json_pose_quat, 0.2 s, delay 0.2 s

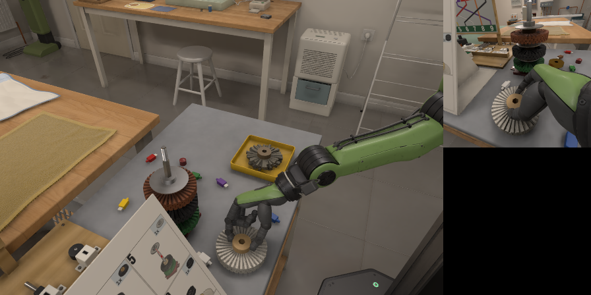R 490 -108 35, 37 48 -80, 81 -59 3, 21, tips 15 21 124, 15 71 125, 7 44 69, -10 40 61. Camera 604 251 594, -15 -76 -63, -98 21 -1
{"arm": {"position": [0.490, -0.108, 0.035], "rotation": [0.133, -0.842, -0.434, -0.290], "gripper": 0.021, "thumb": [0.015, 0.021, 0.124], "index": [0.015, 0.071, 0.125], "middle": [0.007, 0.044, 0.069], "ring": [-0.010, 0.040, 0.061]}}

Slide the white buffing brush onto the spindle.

{"arm": {"position": [0.491, -0.108, 0.082], "gripper": 0.006, "thumb": [0.016, 0.027, 0.123], "index": [0.016, 0.066, 0.124], "middle": [0.007, 0.044, 0.066], "ring": [-0.010, 0.041, 0.059]}}
